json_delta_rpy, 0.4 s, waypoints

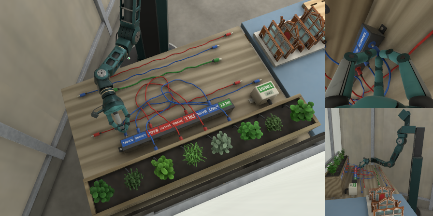R 649 -35 45, 68 34 -65, -58 -29 -76, 7, tips 0 -15 153, 9 5 152, -9 5 152. Base. Camera 938 197 1057, -36 -6 -93, -6 100 -4

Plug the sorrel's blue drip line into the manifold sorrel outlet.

{"arm": {"position": {"x": 7.8, "y": 4.8, "z": 0.5}, "grip": 0.00, "thumb": {"thumb_x": 0.0, "thumb_y": -0.3, "thumb_z": -0.1}, "index": {"index_x": -12.4, "index_y": -6.7, "index_z": -6.8}, "middle": {"middle_x": 12.2, "middle_y": -6.5, "middle_z": -6.7}}}
